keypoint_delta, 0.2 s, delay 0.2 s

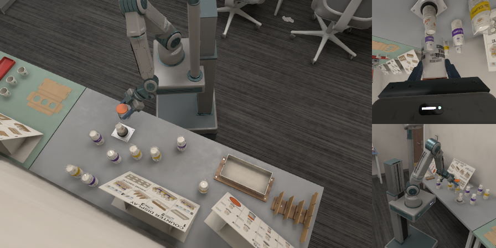R -372 1219 613, -73 56 -39, 48 0 -88, 55. Base. Camera 1443, -4 91 41, 100 4 0

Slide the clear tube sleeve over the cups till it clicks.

R491531502514513500502513518 B500500500
